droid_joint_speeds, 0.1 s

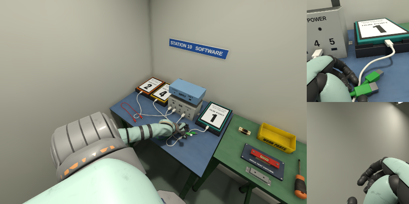R joints 14 49 -35 131 -6 -79 140, 474 -218 258, 77 34 -54, 61 -63 48, 14, tips 14 21 91, 14 58 91, 5 36 63. L joints -1 37 -16 94 29 -35 79, 456 310 6, 33 -51 -79, -84 -54 -1, 13, tips 14 -22 90, 14 -57 92, 6 -37 62. Torso joints 336. Base. Head 55 42. Camera 61 69 672, 40 62 -68, 82 -57 -4

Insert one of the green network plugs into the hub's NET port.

[0.00, 0.00, 0.00, 0.00, 0.00, 0.00, 0.00, 0.83, 0.000, 0.000, 0.000, 0.000, 0.000, 0.000, 0.000, 0.000, 0.000, -0.09, -0.24, 0.12, 0.05, -0.61, 0.03, -0.10, 0.83, 0.000, 0.000, 0.000, 0.000, 0.000, 0.000, 0.000, 0.000, 0.000, 0.000, 0.000, 0.000, 0.00, 0.00, 0.00]
